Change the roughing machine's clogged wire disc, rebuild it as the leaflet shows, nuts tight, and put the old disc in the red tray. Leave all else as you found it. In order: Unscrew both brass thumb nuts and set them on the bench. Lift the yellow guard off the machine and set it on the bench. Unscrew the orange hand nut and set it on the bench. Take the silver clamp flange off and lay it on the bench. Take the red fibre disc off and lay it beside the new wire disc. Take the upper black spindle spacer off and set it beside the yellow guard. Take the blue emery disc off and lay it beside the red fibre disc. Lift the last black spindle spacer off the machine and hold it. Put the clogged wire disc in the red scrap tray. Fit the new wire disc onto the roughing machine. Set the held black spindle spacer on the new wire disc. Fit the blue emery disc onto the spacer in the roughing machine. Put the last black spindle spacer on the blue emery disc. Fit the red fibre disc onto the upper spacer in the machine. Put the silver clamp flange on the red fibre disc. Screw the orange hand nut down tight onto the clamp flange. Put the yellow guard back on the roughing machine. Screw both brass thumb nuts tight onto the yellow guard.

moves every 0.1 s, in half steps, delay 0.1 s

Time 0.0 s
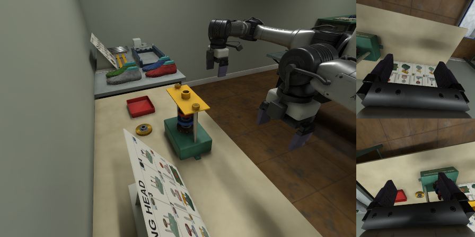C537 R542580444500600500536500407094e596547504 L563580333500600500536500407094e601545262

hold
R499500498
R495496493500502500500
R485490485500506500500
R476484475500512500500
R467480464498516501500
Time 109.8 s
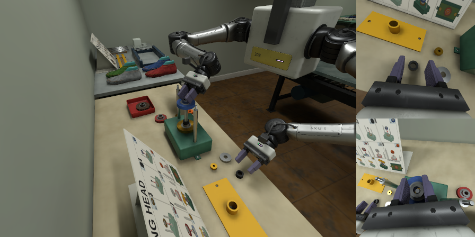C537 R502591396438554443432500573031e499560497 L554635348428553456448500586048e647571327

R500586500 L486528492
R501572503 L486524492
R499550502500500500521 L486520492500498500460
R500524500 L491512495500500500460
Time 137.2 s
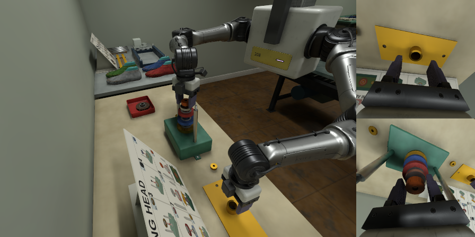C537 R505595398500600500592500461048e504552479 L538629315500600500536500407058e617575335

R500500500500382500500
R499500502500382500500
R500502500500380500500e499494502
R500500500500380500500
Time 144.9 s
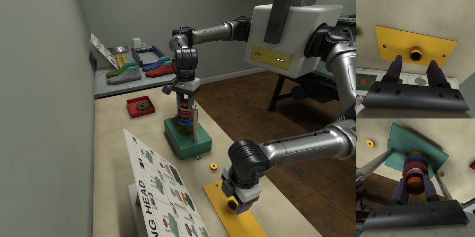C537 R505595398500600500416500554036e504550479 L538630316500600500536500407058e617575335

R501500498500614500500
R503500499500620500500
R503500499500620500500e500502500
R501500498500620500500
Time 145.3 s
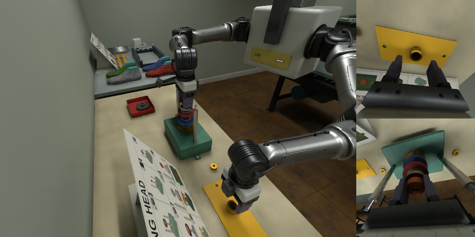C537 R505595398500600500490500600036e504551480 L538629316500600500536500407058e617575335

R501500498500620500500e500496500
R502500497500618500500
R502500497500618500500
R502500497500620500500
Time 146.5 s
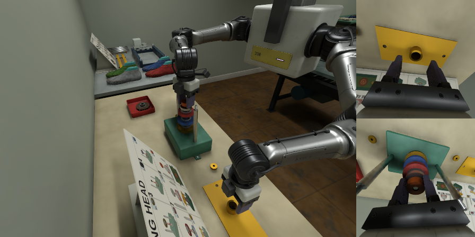C537 R505595398500600500553500415036e504552480 L539630316500600500536500407058e617575335

R499500497500620500500
R499500497500620500500
R499500497500620500500
R498500499500620500500e500498500
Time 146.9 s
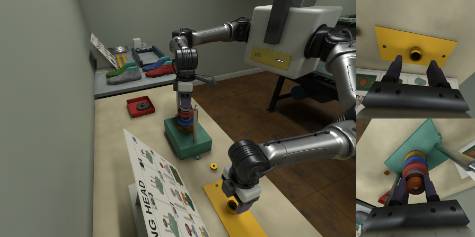C537 R505595398500600500478500403036e504552480 L539630316500600500536500407058e617575335

R498500499500618500500
R498500499500610500512
R500500500500570500500
R500500500500526500500
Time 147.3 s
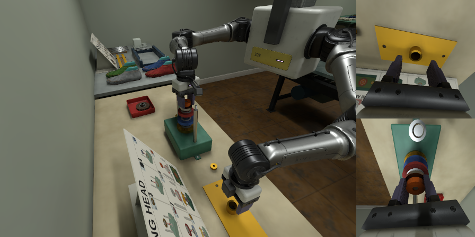C537 R505596398500600500408500460036e504553480 L539630315500600500536500407058e618576335

hold
hold
hold
hold
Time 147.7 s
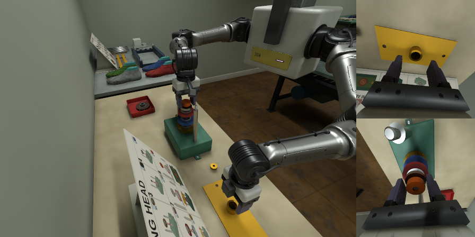C537 R505596398500600500406500465048e504553480 L538629315500600500536500407058e618576335

hold
R500500500500450500500
R500500500500400500500
R500500500500382500500e500494500
R500500500500382500500
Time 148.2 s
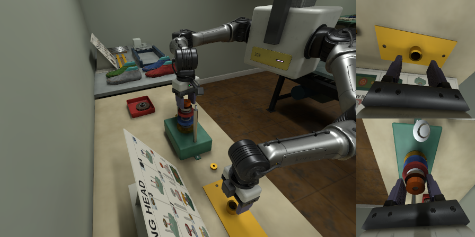C537 R505596398500600500433500426048e504553480 L538630315500600500536500407058e617575335

R498500499500382500500 L498500499
R500502500500382500500e499492497
R500500500500380500500
R500498500500380500500
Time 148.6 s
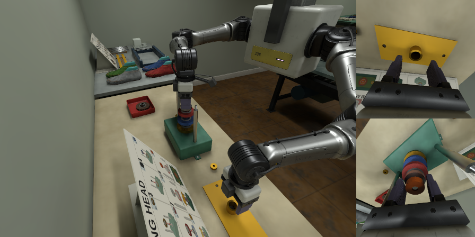C537 R505596398500600500516500401048e504552480 L538630315500600500536500407058e617576335

R500498500500382500500
R500500500500382500500 L500500500
R500500500500380500500e500494500
R500500500500380500500
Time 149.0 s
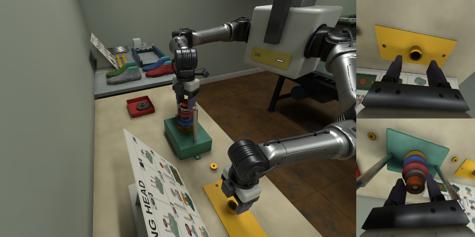C537 R505595398500600500581500441048e504552480 L538629315500600500536500407058e617575335

R500500500500382500500
R500500500500382500500e500498500
R500500500500380500500
R500500500500380500500
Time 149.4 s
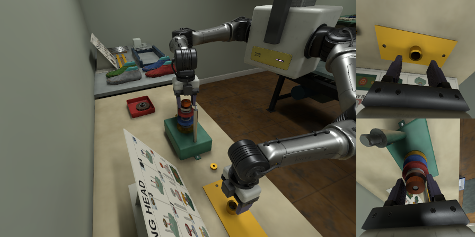C537 R505596398500600500597500526048e504551480 L538630315500600500536500407058e617575335

R500500500500382500500e500496500
R500500500500382500500
R500500500500382500500
R500500500500380500500e500498500
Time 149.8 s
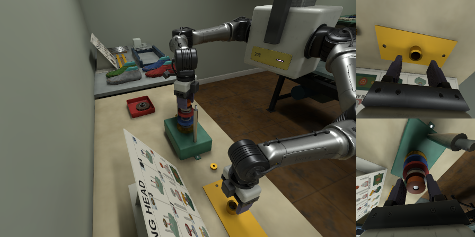C537 R505595398500600500530500595048e504551479 L538629315500600500536500407058e617575335

R500500500500380500500
R500500500500380500500e500496500
R500502500500382500500
R500500500498390499460
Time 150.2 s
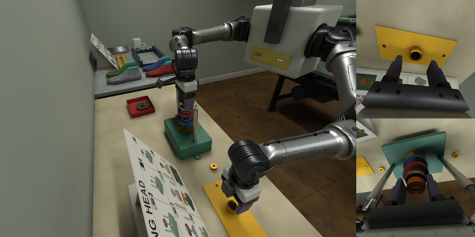C537 R505595398500600500444499583048e504550479 L538629315500600500536500407058e617575335

R500500500500430500460
R500498500500474500460
R500498500500496500460
R501500498500502500490
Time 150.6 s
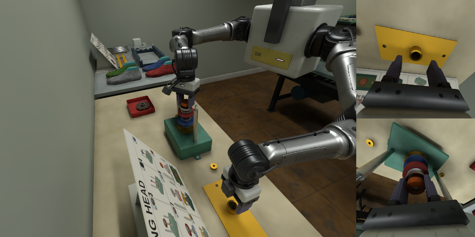C537 R505596398500600500415500552038e504551480 L538630315500600500536500407058e617575335

R501500498500502500490
R501500498500508500490e500492500
R501500498500550500500e500494500
R501500498500594500500
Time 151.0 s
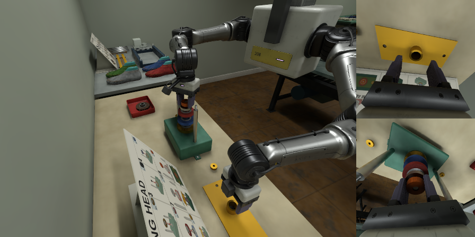C537 R505596398500600500419500558037e504550480 L538630316500600500536500407058e617576335

R501500498500616500500
R501500498500620500500e500496500
R501500498500620500500
R501500498500620500500
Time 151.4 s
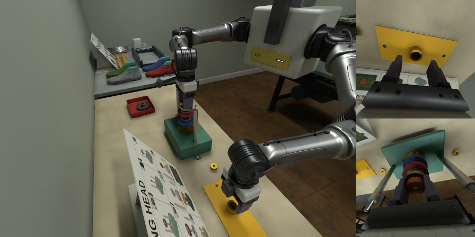C537 R505596398500600500490500599037e504550480 L538630316500600500536500407058e617576335

R501500498500620500500
R501500498500620500500
R501500498500620500500e500498496
R501500498500620500500
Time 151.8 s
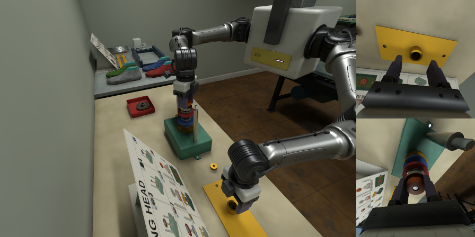C537 R505596398500600500571500570037e504551480 L538629316500600500536500407058e617575335

R501500498500620500500
R501500498500618500500e500500496
R499500497502620501500
R499500497502620501500
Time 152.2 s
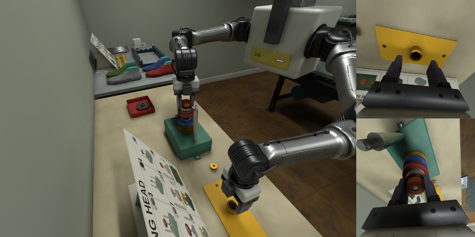C537 R505596398500600500599500489037e504551480 L538629316500600500536500407058e617575335

R499500497500620500500e500498500
R499500497500620500500
R499500497500620500500
R499500497500620500500 L498500499
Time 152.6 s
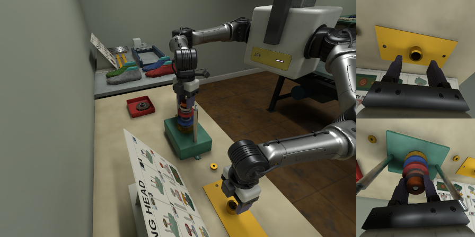C537 R505596398500600500553500415037e504552480 L538630316500600500536500407058e617576335

R499500497502620501500 L498518499
R499500497502620501500e502500497 L500536500
R499500497502620501500 L501544498
R499500497502620501500 L499544497
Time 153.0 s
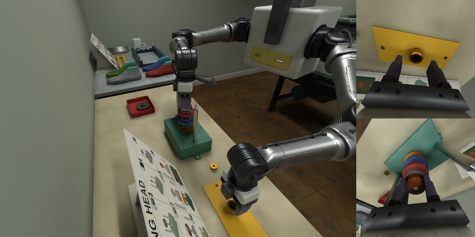C537 R505596398500600500467500406037e504553480 L538635316500600500536500407058e616578336

R498500499500618500500e500502500 L498542499
R498500499500610500500 L500536500
R500498500500570500500 L500520500
hold
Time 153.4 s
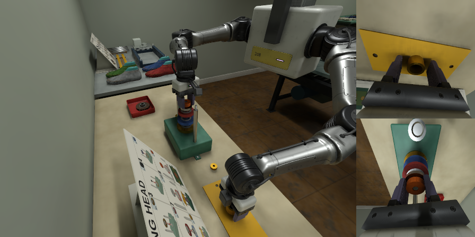C537 R505596398500600500408500460037e504553480 L538643316500600500536500407058e615581338

R501498498
hold
R501498498500500500511 L501500498
hold
hold
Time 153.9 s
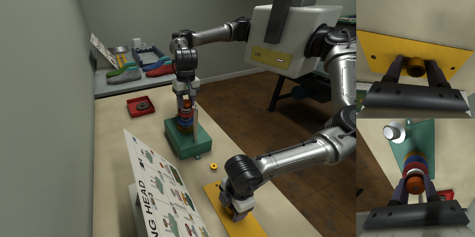C537 R505596398500600500406500465037e504554480 L538643315500600500536500407058e615581338

hold
hold
hold
R499502502500492500500
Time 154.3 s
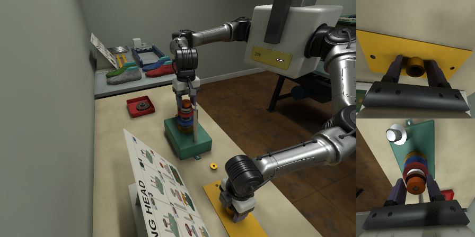C537 R505596398500600500406500465048e504553480 L538643315500600500536500407058e615581338

R499502502500454500500
R499500502500412500500e499494502
R500500500502390501500
R498500499502388501500
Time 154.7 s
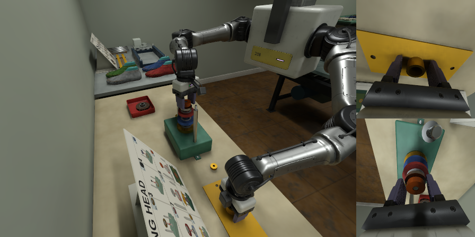C537 R505596398500600500439500421048e504553480 L538643315500600500536500407058e615581338

R501500498501388498500
R500500500501386498500e500494500
R500500500500386500500
R500500500500388500500
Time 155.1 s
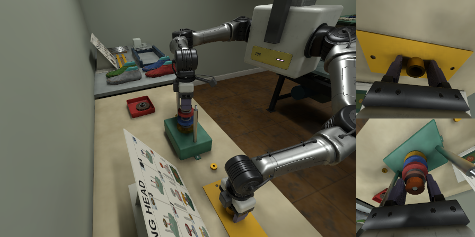C537 R505596398500600500520500402048e504552479 L538643315500600500536500407058e615581338

R500500500500388500500e499492502
R500500500500388500500
R499498502500388500500
R500500500501388498500
